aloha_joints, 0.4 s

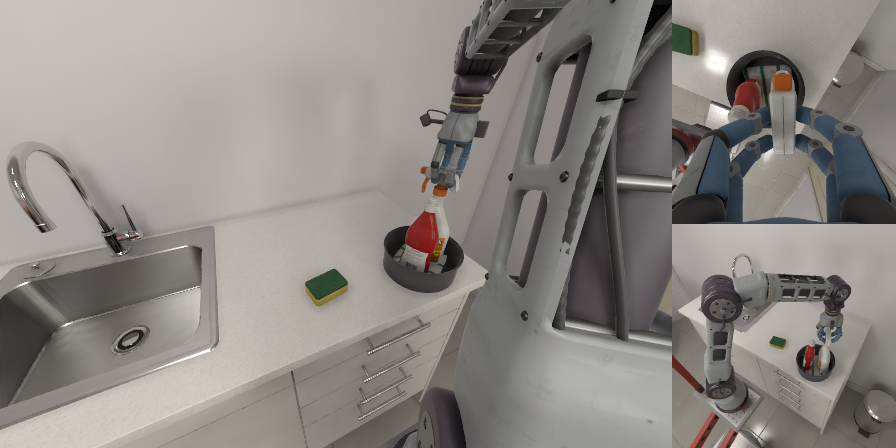R joints 38 14 92 0 73 25, 690 -319 263, 2 -1 -100, 45 -89 1, 21, tips 19 -19 146, 18 18 147, -18 18 147, -18 -19 147. Torso joints 407. Camera 294 154 488, 76 -34 -55, -41 -91 0
[0.667, 0.242, 1.607, 0.006, 1.276, 0.437, 0.17, 0.019, -0.019, 0.146, 0.018, 0.018, 0.147, -0.018, 0.018, 0.147, -0.018, -0.019, 0.147, 0.407]

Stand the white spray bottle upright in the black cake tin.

[0.666, 0.246, 1.611, 0.007, 1.273, 0.437, 0.24, 0.019, -0.025, 0.146, 0.018, 0.025, 0.146, -0.018, 0.025, 0.146, -0.018, -0.024, 0.146, 0.407]
